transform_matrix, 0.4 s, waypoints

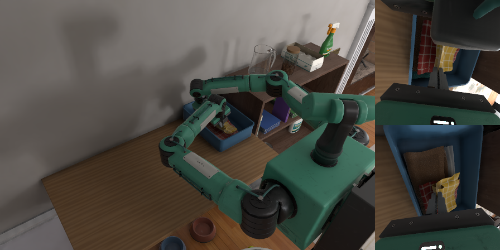R 737 -160 122, -4 -40 -92, -2 -92 40, 3. L 631 -158 121, 11 -40 -91, -3 -92 40, 3. Base. Camera -169 749 1158, 57 -49 -66, -62 -78 4
right matrix: 0.999 -0.020 -0.041 0.737 -0.035 -0.917 -0.398 -0.160 -0.030 0.399 -0.917 0.122; gripper: 0.003
left matrix: 0.993 -0.030 0.112 0.631 0.017 -0.918 -0.396 -0.158 0.114 0.395 -0.911 0.121; gripper: 0.003
base: 0.000 0.000 0.000

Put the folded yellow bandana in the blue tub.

right matrix: 0.999 -0.020 -0.040 0.738 -0.034 -0.915 -0.402 -0.147 -0.029 0.403 -0.915 0.095; gripper: 0.004
left matrix: 0.993 -0.030 0.111 0.631 0.016 -0.918 -0.396 -0.145 0.114 0.395 -0.912 0.094
